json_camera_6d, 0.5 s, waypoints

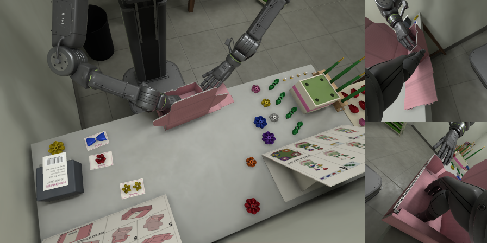R -42 -57 872, -6 37 93, 92 -34 20, 62, tips 13 0 104, 17 76 105, 3 74 105, -11 77 102, -23 77 91. L 147 -182 921, -7 37 93, 78 -55 28, 24, tips 47 -87 63, 22 -121 81, 4 -126 89, -16 -121 82, -33 -103 72. Base. Camera 1584, 7 -37 -93
{"right": {"position": [-0.042, -0.057, 0.872], "rotation": [-0.388, -0.864, 0.321, 0.920, -0.339, 0.199], "gripper": 0.062, "thumb": [0.013, 0.000, 0.104], "index": [0.017, 0.076, 0.105], "middle": [0.003, 0.074, 0.105], "ring": [-0.011, 0.077, 0.102], "little": [-0.023, 0.077, 0.091]}, "left": {"position": [0.147, -0.182, 0.921], "rotation": [-0.617, -0.746, 0.251, 0.784, -0.554, 0.282], "gripper": 0.024, "thumb": [0.047, -0.087, 0.063], "index": [0.022, -0.121, 0.081], "middle": [0.004, -0.126, 0.089], "ring": [-0.016, -0.121, 0.082], "little": [-0.033, -0.103, 0.072]}, "base": [0.000, 0.000, 0.000]}

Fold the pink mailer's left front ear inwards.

{"right": {"position": [-0.045, -0.054, 0.881], "rotation": [-0.390, -0.866, 0.313, 0.919, -0.343, 0.194], "gripper": 0.060, "thumb": [0.012, 0.003, 0.105], "index": [0.018, 0.075, 0.105], "middle": [0.003, 0.076, 0.105], "ring": [-0.011, 0.077, 0.102], "little": [-0.023, 0.078, 0.091]}, "left": {"position": [0.117, -0.139, 0.901], "rotation": [-0.277, -0.897, 0.344, 0.958, -0.234, 0.164], "gripper": 0.025, "thumb": [0.047, -0.087, 0.063], "index": [0.022, -0.121, 0.081], "middle": [0.004, -0.128, 0.086], "ring": [-0.014, -0.121, 0.082], "little": [-0.033, -0.103, 0.071]}, "base": [0.000, 0.000, 0.000]}
